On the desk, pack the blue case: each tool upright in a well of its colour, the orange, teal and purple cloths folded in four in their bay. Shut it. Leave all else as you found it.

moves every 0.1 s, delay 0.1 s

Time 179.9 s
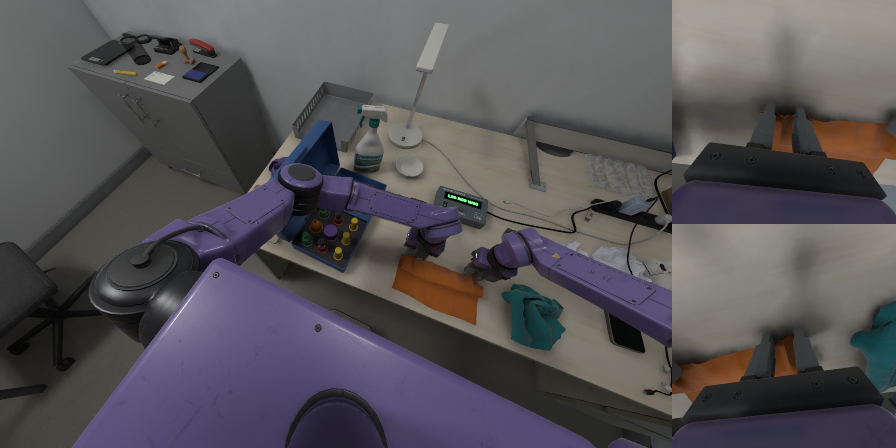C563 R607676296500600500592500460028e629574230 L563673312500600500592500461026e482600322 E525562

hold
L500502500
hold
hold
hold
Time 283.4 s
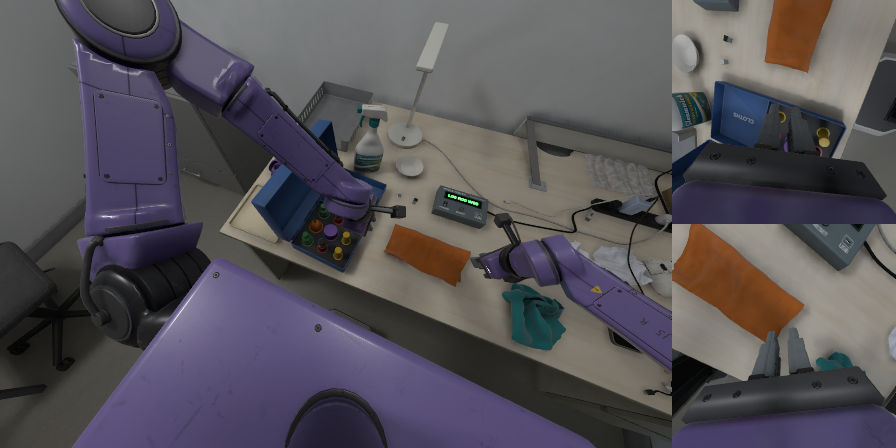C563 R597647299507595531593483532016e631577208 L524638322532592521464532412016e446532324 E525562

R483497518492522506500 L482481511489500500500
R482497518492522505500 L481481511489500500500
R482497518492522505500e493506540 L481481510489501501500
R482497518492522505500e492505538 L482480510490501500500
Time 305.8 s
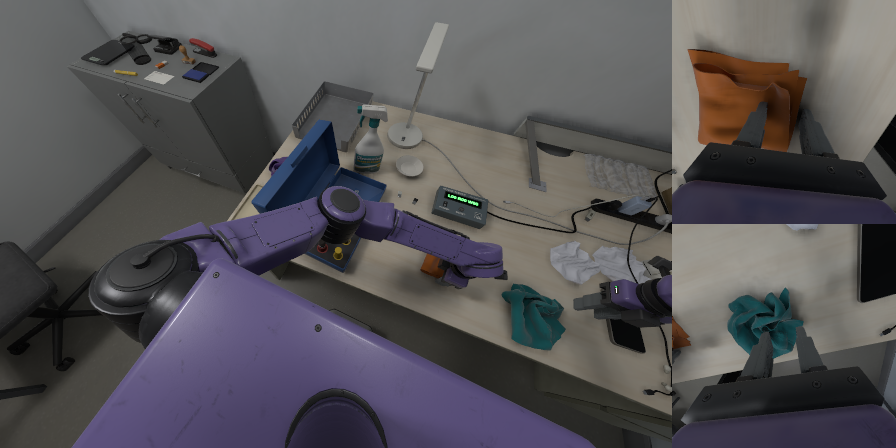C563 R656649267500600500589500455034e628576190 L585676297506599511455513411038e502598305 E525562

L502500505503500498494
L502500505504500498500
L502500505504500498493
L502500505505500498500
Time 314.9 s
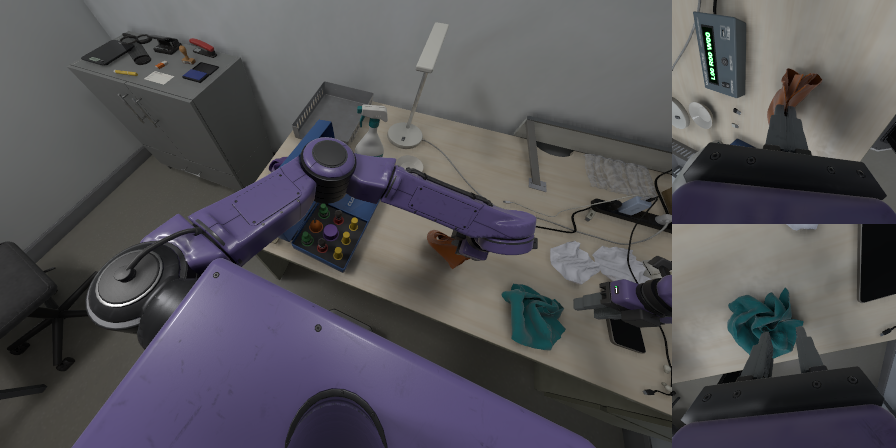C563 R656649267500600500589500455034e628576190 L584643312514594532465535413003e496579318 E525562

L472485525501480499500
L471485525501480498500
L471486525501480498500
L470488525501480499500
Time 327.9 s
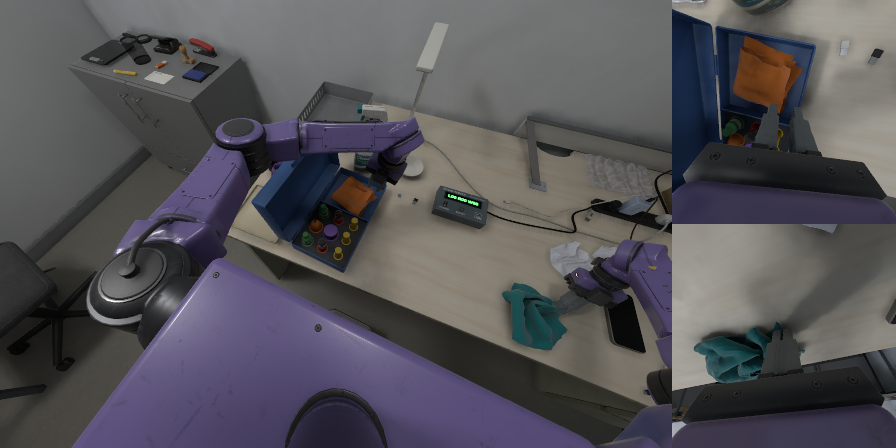C563 R662674270476589462584500446002e626594231 L532644358488598515587518455019e456583336 E525562

hold
hold
hold
hold
Le502485502
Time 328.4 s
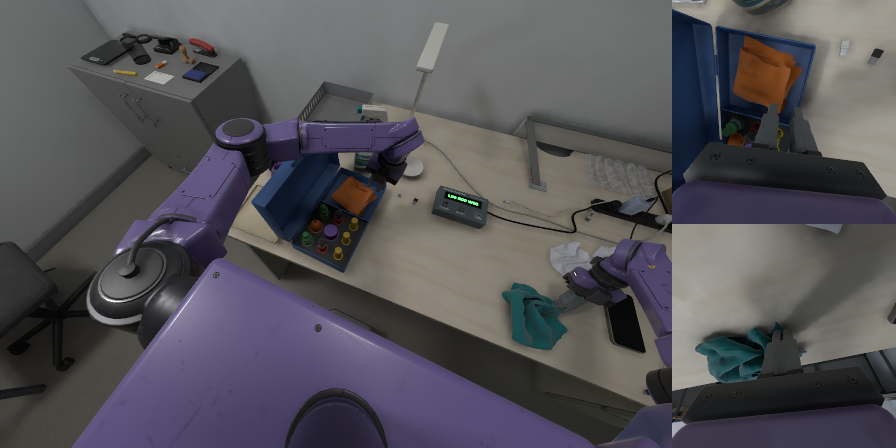C563 R661674271476589462584500446002e626594231 L532644358488598515587518455019e456583336 E525562

Le502473502
Re499503499 L500499500e505462502
Re499502499 Le508458500
Le511457498
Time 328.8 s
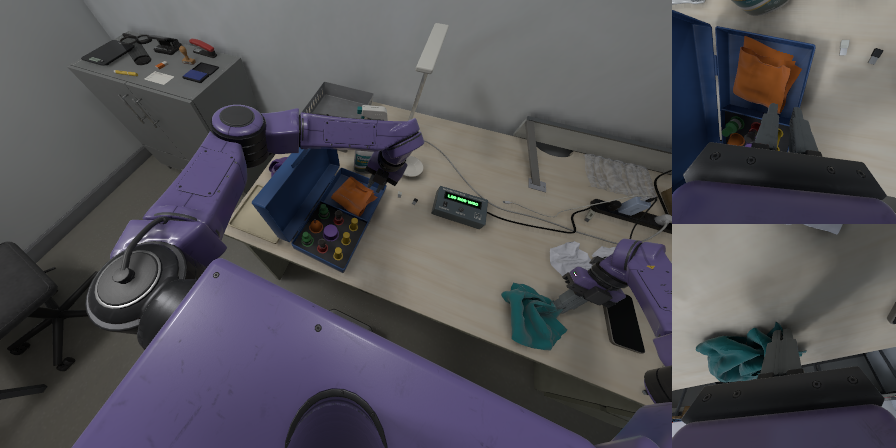C563 R661674271475589462584500446002e626595231 L532645358488598515587518454019e457577336 E525562

Le513456495
Le515456492
R499500500 Le518457489
Le521458486
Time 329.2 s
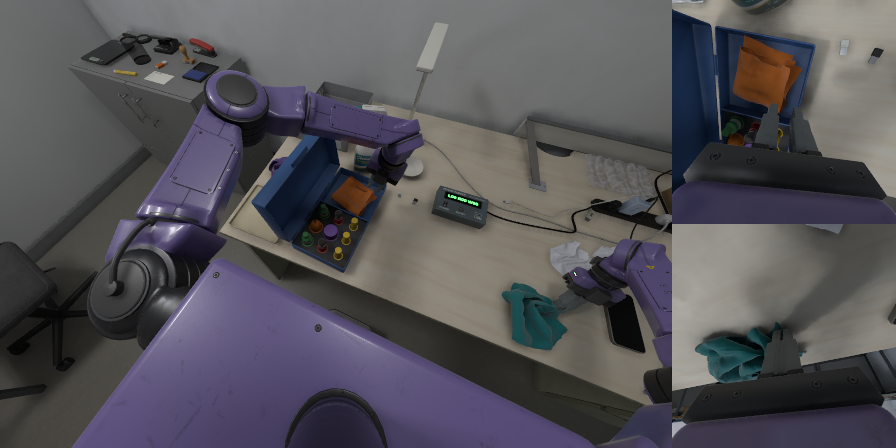C563 R661674271476589462584500446002e625595231 L532644358487598515587518454019e461563335 E525562

Le520461484
hold
hold
hold
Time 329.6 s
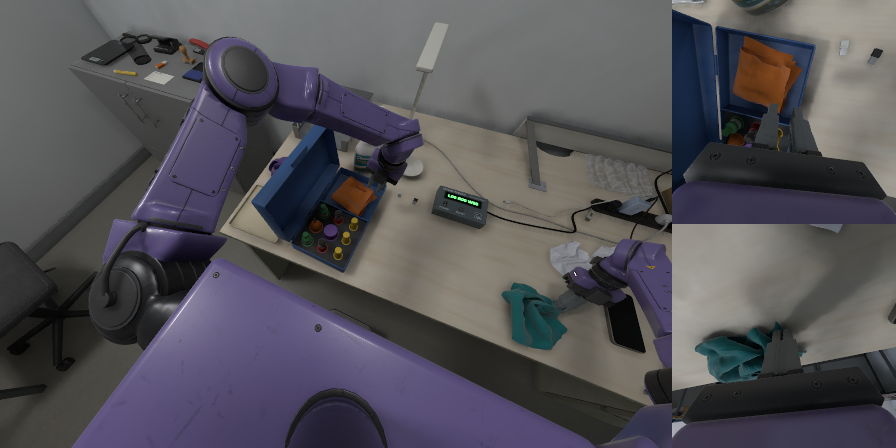C563 R661674271475589462584500446002e625595231 L532644358488598515587518455019e467551331 E525562

hold
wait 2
R500499500
R500498500 L501499499499501499500
R499493500501500500500 L502498497499503498500
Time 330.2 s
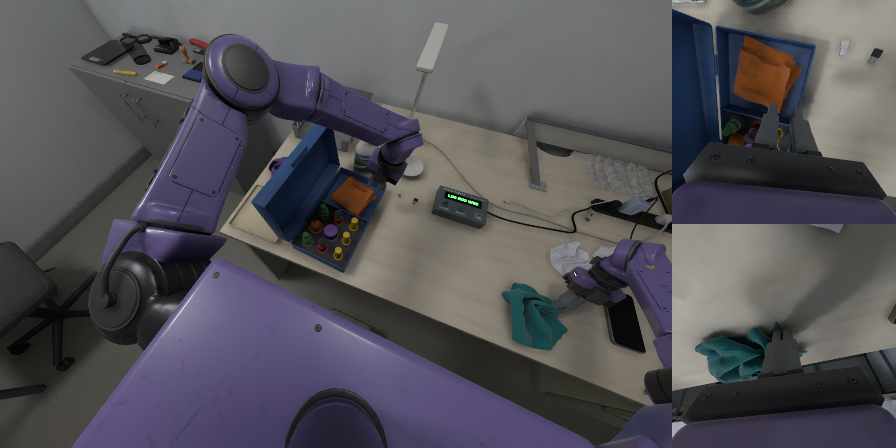C563 R661674271475589462584500446002e625595231 L532644358488598515587518455019e468550330 E525562

R497487499501500499500 L504495494499505496500
R495480498502500499500 L506492490499508495500
R494475497503500498500 L508490488499511493500
R493471497503500498500 L508489486498513492500
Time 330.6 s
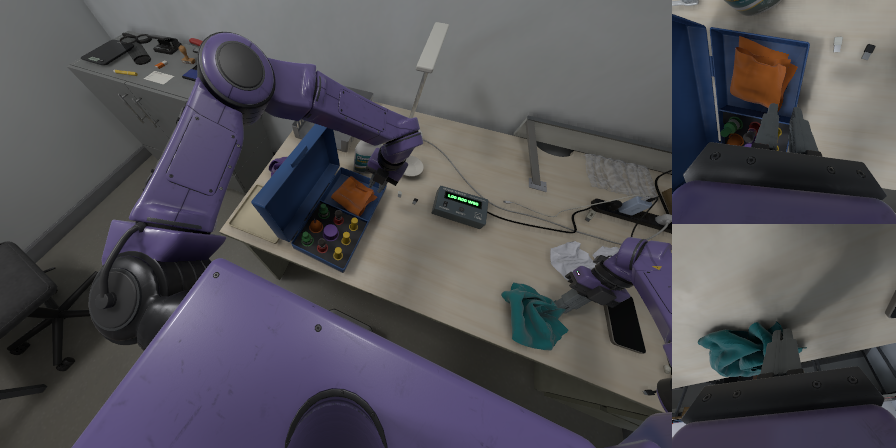C563 R660671270476590463584500446002e627593227 L533643356492599514586514450019e466549330 E525562

R493469498503500498500 L509489485498514492500
R493468498503501498500 L509488485498514492500
R493468498503501498500 L509489485498514492500
R492466499504503498500 L508489485499514491500e485494500
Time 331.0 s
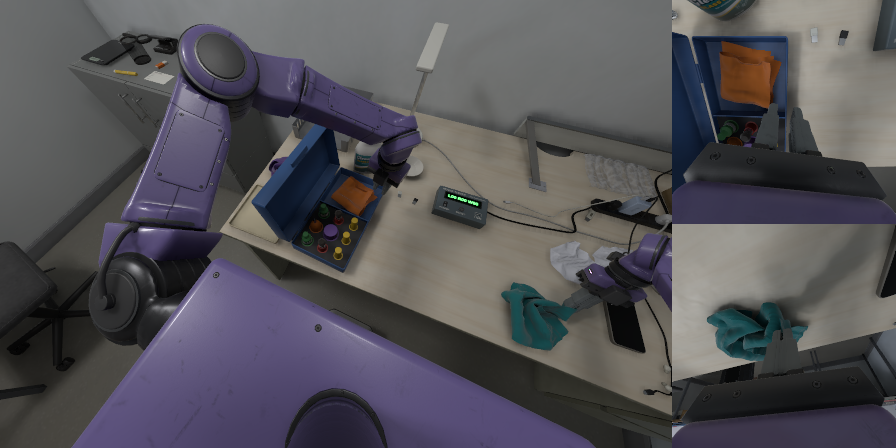C563 R658661270479592466584500446002e630588219 L536639352502599512578506438019e461547331 E525562

R490463500504505497500 L507490485501515491500e484494500
R489460500505507496500 L505491486503516491500
R488457501505508495500 L504492487504516491500
R487456501506510495500 L504493488504516491500
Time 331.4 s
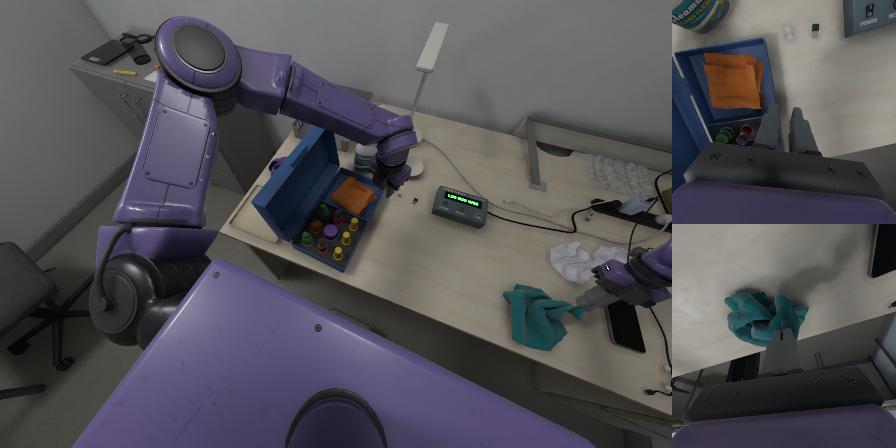C563 R655649270481594471582499442002e631583211 L538636347514598512567499426019e455546331 E525562

R487455501506510495500 L504493488504516491500
R487455501506511495500 L504493487505517491500
R487455501505510495500 L504493487505517490500
R487456502505510495500 L503493487505517490500
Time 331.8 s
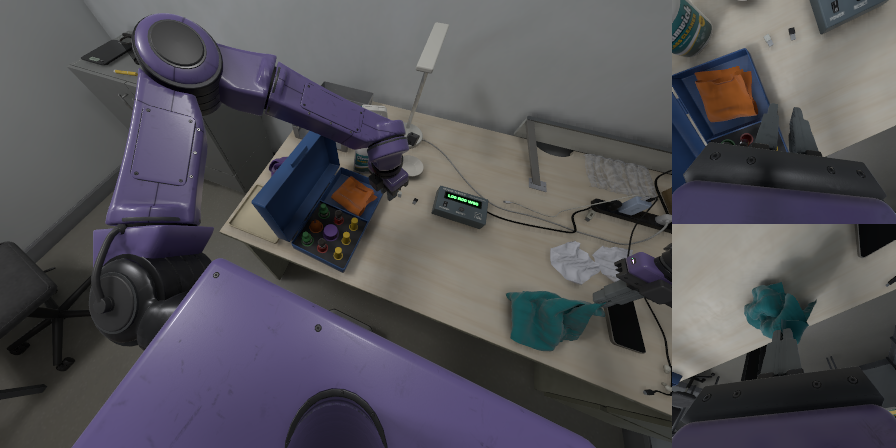C563 R651635270484597480575499434002e631578203 L540634343526596513552497415019e450545331 E525562

R487455502505510495500 L503493487505516490500
R487455502506511495500 L503493487505516491500
R487456502506511495500 L503493487505516491500
R486459502505512495500 L503493487504516491500
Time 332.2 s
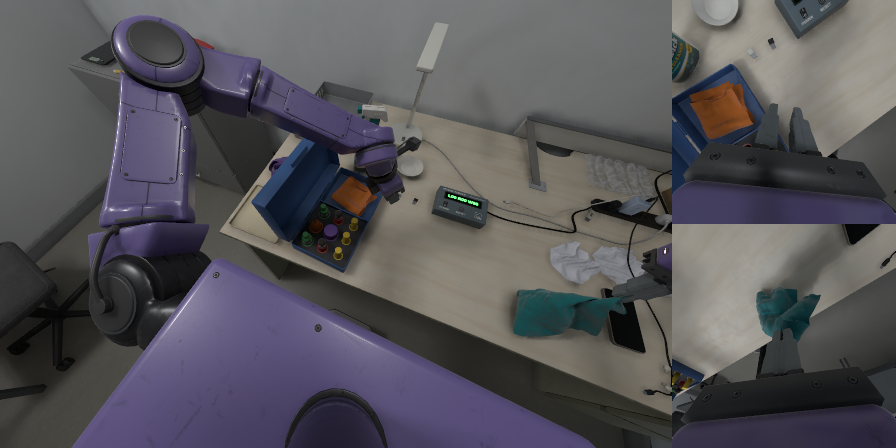C563 R647620271488599488567499425002e630574198 L541631339538591512535498406019e443546331 E525562

R484463504504513496500 L503493488503515490503
R480468507503515496500 L503494489502514490500
R476474510502517497500 L503495491501513489504
R473480513501519498500 L503496492500512489500
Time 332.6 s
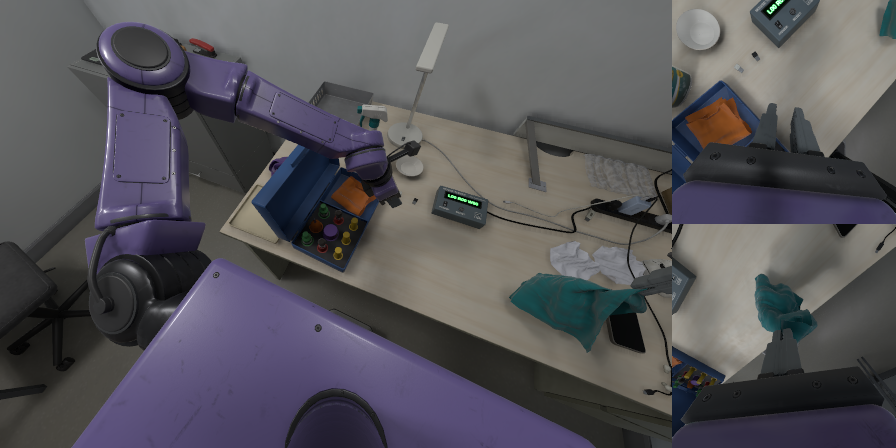C563 R642608272492600495555500417002e630572195 L542629335550586508518499402022e438547332 E525562

R471483514500520498500 L503497493499512489500
R470485515500520498500e503503515 L503497493499512489500e488512500
R470485515500520498500 L502497494498512489505e483518501
R470485515500520499500 L502496493498512489500e483521501
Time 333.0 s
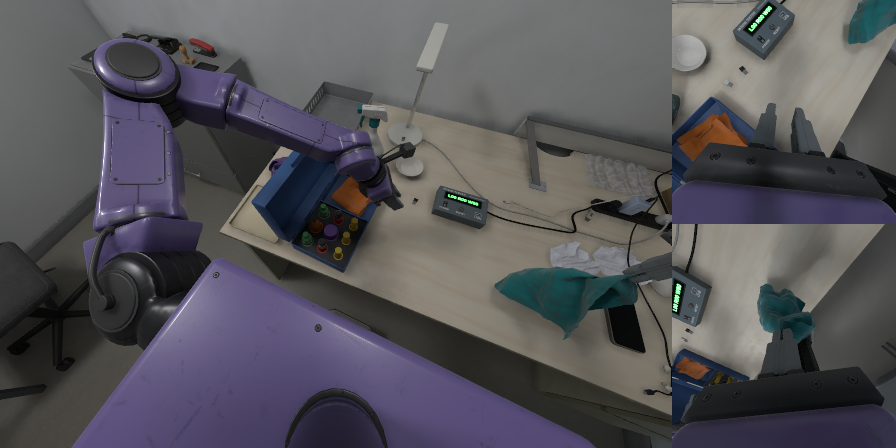C563 R633601277495600497536499407002e630572199 L543628332560580500504497400025e432552332 E525562

R470485515500521499500 L502496493499512489500
R470485515500521499500 L502496493499511489500
R470485514500521498500 L502497493499511489504
R470485514501521498500e501494520 L502497493499511489500e491518500
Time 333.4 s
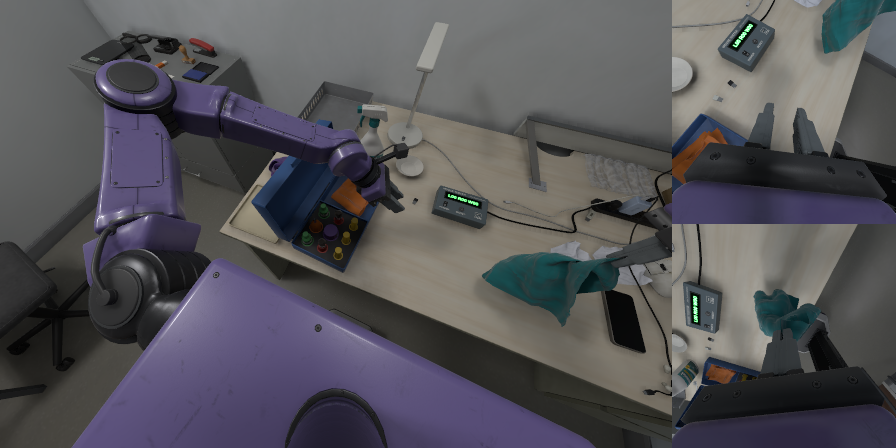C563 R624597282496600498513499401002e631572205 L544627330569572490490496401030e427558333 E525562

R470485514501520498500e501492520 L502496493499512489503e486528499
R470485514500520499500e500490520 L501496493499512489500
R470486514500520499500e499488522 L501497493499512490500
R470485515500521498500e498487524 L500496493499512490500
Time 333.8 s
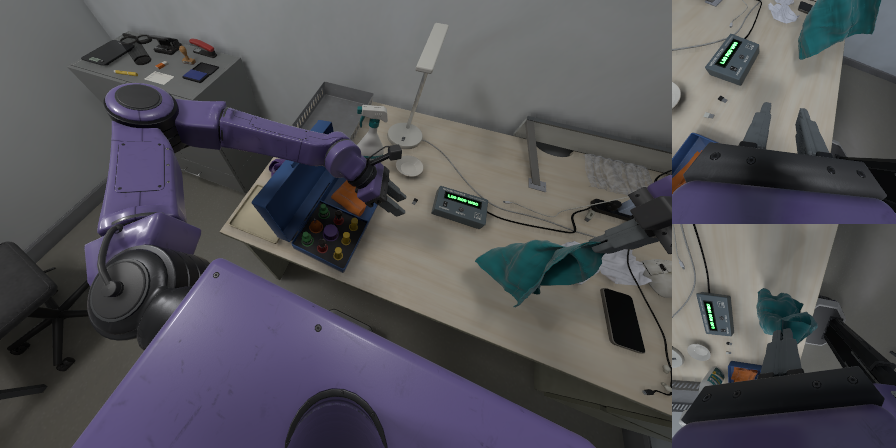C563 R614592286498600499490499400002e631570211 L544626328575563480477497403037e423567333 E525562

R471486514500520498500e498488522 L501496493499511490504
R475487512500518499500e497489522 L501496494499510490500
R480489510500514499500e497490518 L501497495499508492500
R487493507500510499500e498493511 L500498497499505495500
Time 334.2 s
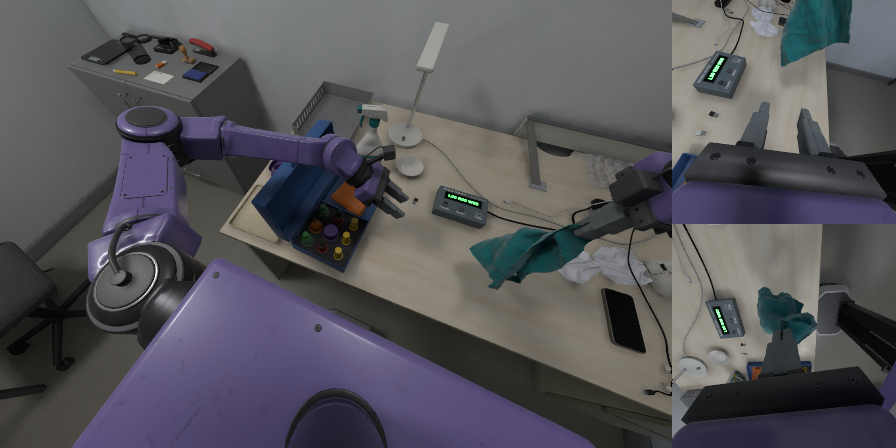C563 R605587291499600500468499405002e631566219 L544625325578554470465499406041e420575332 E525562

R493496504e499495505 L500499497499503497500
Re500498501
hold
hold
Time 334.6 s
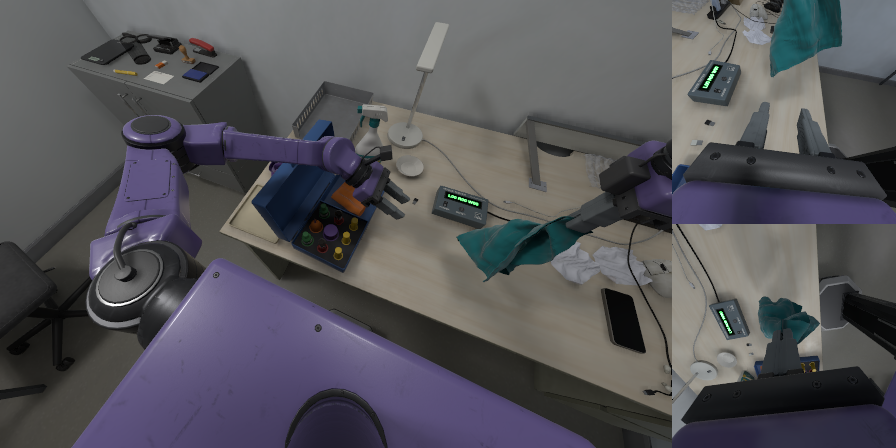C563 R601585293500600500460500408002e630564222 L545624324579550465460500408041e420579331 E525562

hold
hold
R499500500
hold
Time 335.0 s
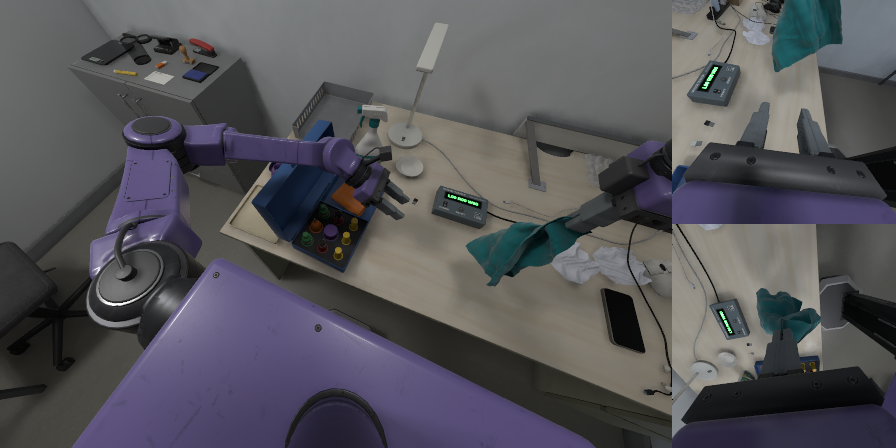C563 R601585293500600500460500408002e630564222 L544624324579550465460500408041e420579331 E525562

hold
R500500500
hold
hold
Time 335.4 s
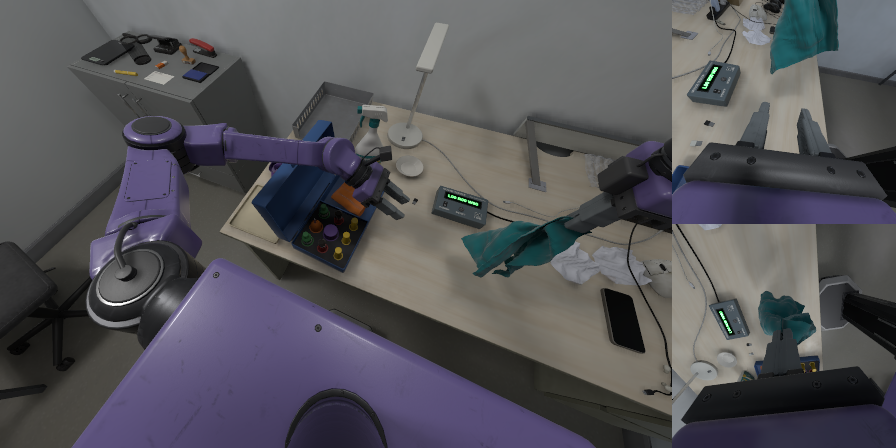C563 R601586293500600500460500408002e630564222 L544624324579550465460500408041e420579331 E525562

hold
hold
hold
hold
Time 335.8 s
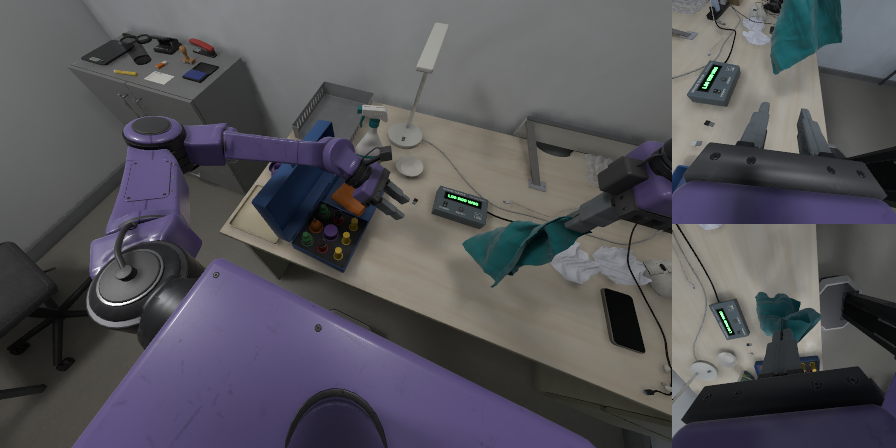C563 R601586293500600500460500408002e630564222 L544624324579550465460500408041e420579331 E525562

hold
hold
hold
hold
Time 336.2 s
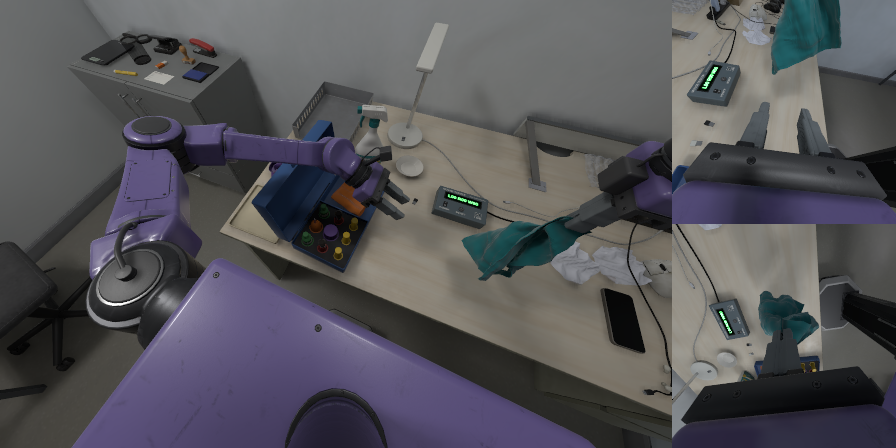C563 R601586293500600500460500408002e630564222 L544624324579550465460500408041e420579331 E525562

hold
hold
hold
hold
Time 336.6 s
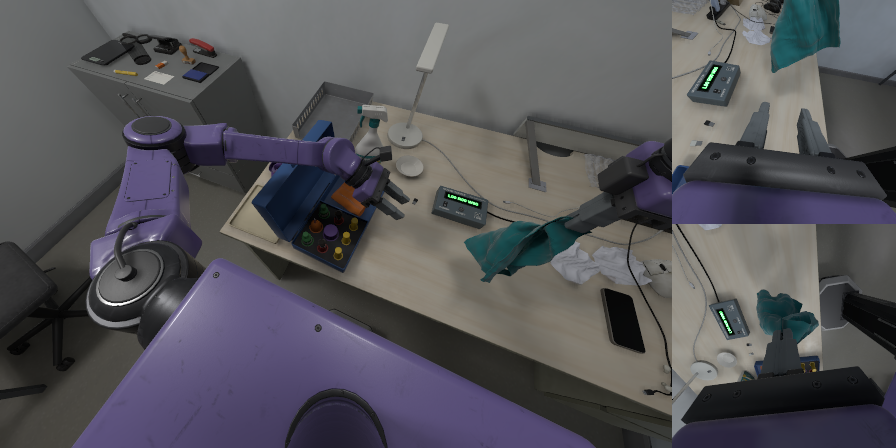C563 R601586293500600500460500408002e630564222 L544624324579550465460500408041e420579331 E525562

hold
hold
hold
hold
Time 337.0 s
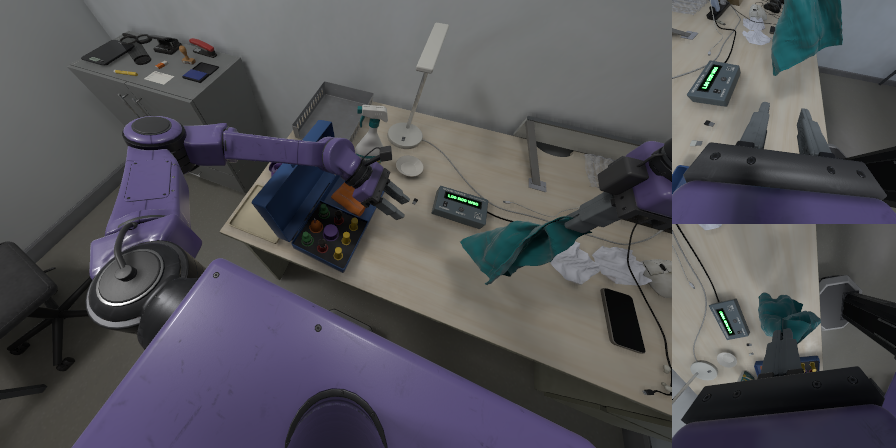C563 R601586293500600500460500408002e630564222 L544624324579550465460500408041e420579331 E525562

hold
hold
hold
hold
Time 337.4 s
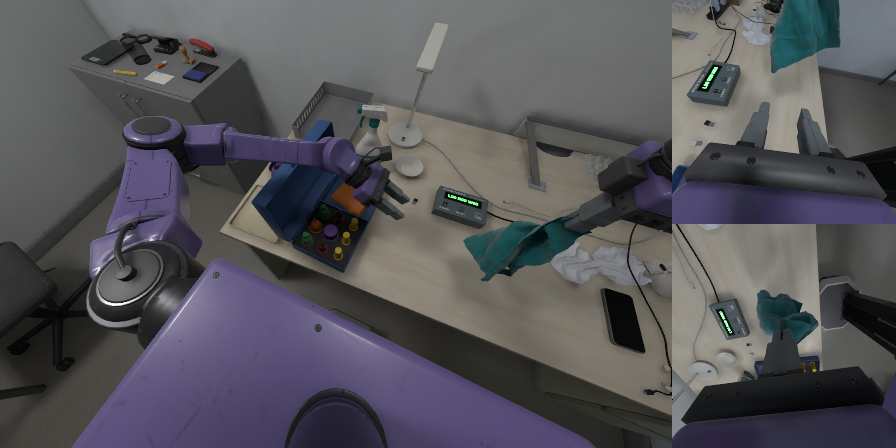C563 R601586293500600500460500408002e630564222 L544624324579550465460500408041e420579331 E525562

hold
R500500500500501500500
R500500500500502500500 L501500500
R500501500500504500500 L502500499
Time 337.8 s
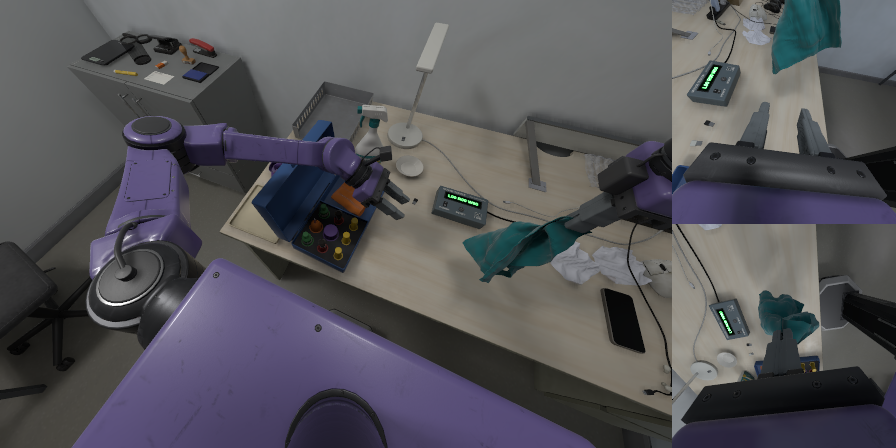C563 R601586293500600500460500408002e630564222 L544624324579550465460500408041e420579331 E525562

R500502501500507500500 L503500498500501500500
R499503501500511500500 L505500496
R499504502501514500500 L506500495
R499504502501517500500 L508500494500501500500
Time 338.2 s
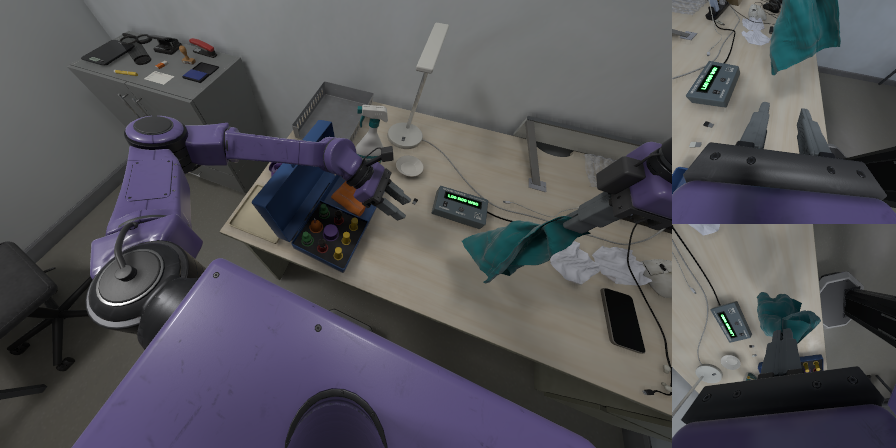C563 R601586293500600499454500411002e630565222 L545624324579550465459500409041e421579332 E525562

R499504502500518500500 L508500494
R499505502500519500500 L508499494500502500500
R499505502500519500500 L508499494
R499505502500519500500 L508499494
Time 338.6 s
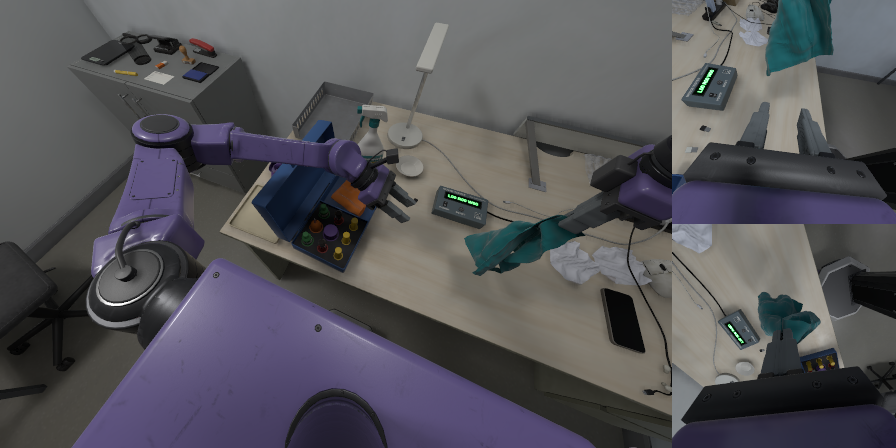C563 R601588294500600500438500422002e630566223 L548624322579550464458500409041e423579333 E525562

R499505502500518500500e500503501 L508500494500501500500
R499505502500518500500e500500500 L508500494500501500500
R499505502500518500500 L508500494500502500500
R500505502500519500500 L508500494
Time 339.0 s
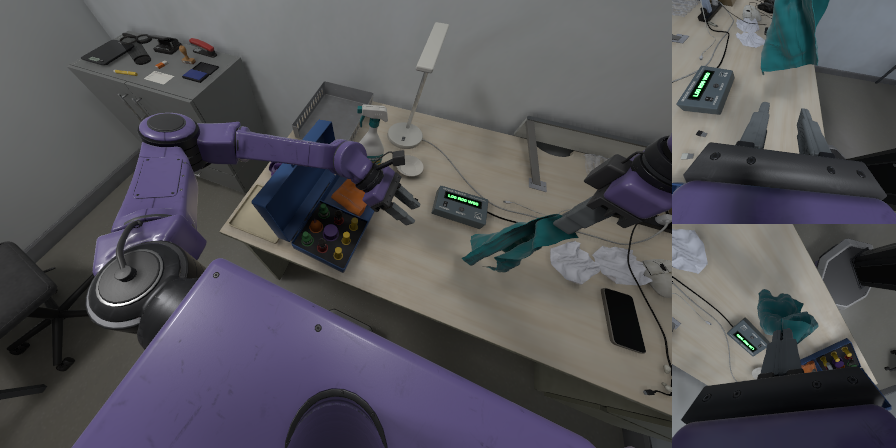C563 R600589294500600500423500437002e630567223 L551624320578550463457499410041e426579334 E525562

R500505502500519500500 L508500494
R500505502500519500500 L508500494500501500500
R499504502500518500500 L508500494
R499504502500518500500 L508500494500502500500
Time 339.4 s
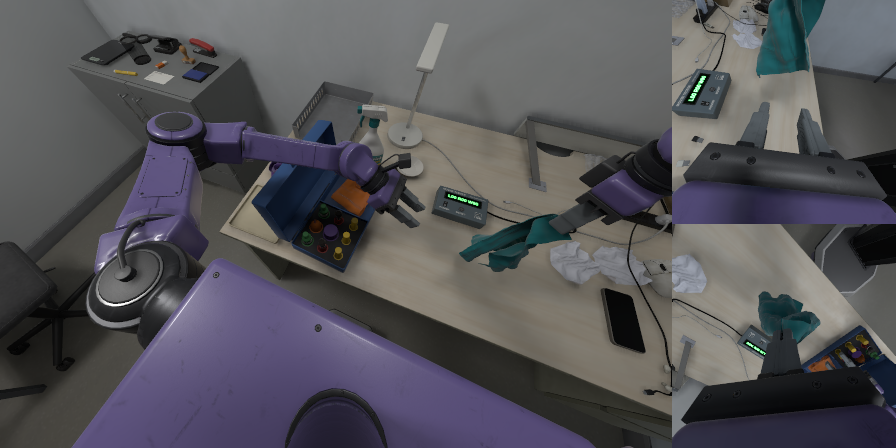C563 R600591295500600500411500454002e630568224 L553624318577550461456500410041e429579334 E525562

R499504502500517500500 L508500494
R499504502500516500500 L507500495
R500504502500513500500 L505500496
R500502501500509500500 L503500497
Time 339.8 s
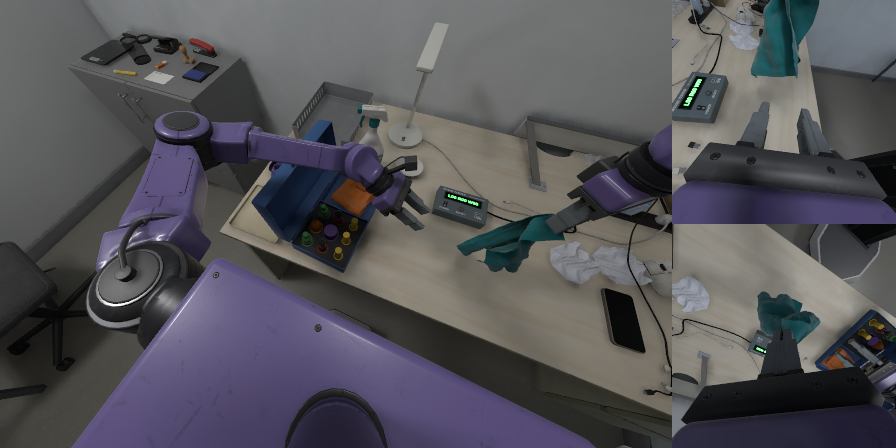C563 R600592296500600500404500473002e630570225 L556624316577550460454499411041e431579335 E525562

L502500498
R499500500
hold
hold
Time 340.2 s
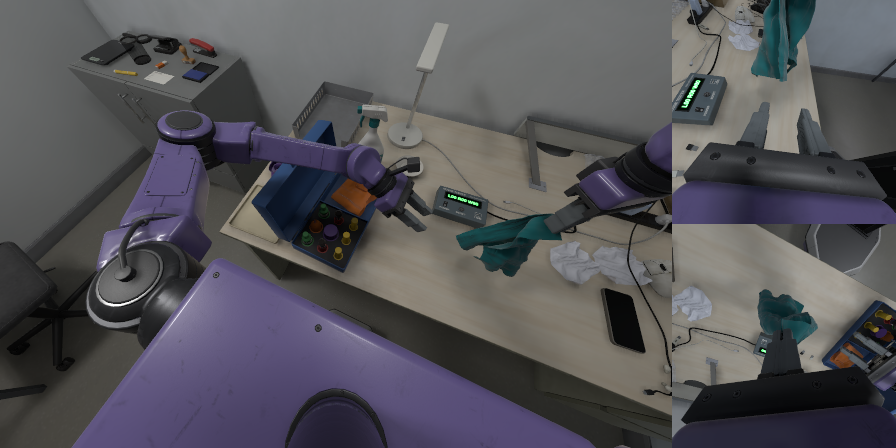C563 R600593296500600500402500480002e630570225 L557624316577550460454499411041e432579335 E525562

hold
hold
hold
hold
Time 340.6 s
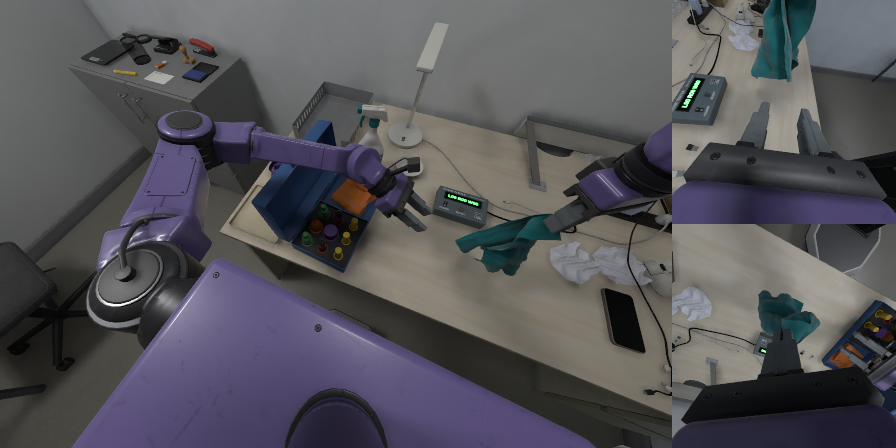C563 R600593296500600500402500480002e630571225 L557624316577550460454499411041e432579335 E525562

hold
hold
hold
hold
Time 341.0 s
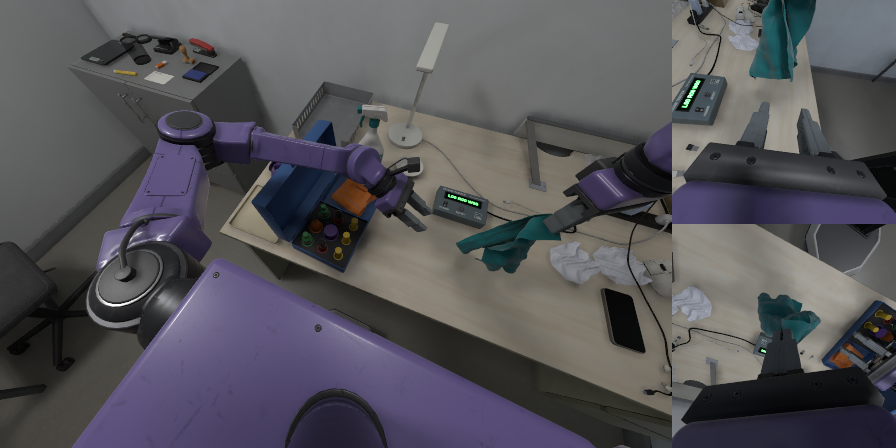C563 R600593296500600500402500480002e630571225 L557624316577550460454499411041e432579335 E525562

hold
hold
hold
hold
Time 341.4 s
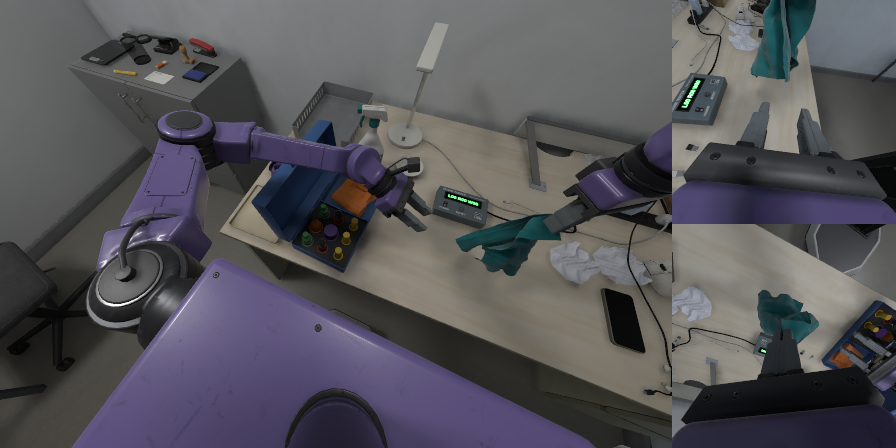C563 R600593296500600500402500480002e630571225 L557624316577550460454499411041e432579335 E525562

hold
hold
hold
hold
